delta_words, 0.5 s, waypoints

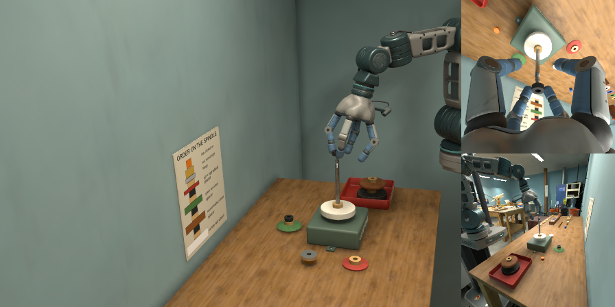R 283 459 1325, -33 94 -9, -43 -24 -87, 64, tips 0 -54 158, 54 0 158, 0 29 161, -30 0 161. Base. Camera 724, -3 32 95, 100 8 0

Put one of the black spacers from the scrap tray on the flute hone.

R right 2 down 12 away 2 tipaway 0 close 14t500500500i500500500m500491497r510500497 B500500500
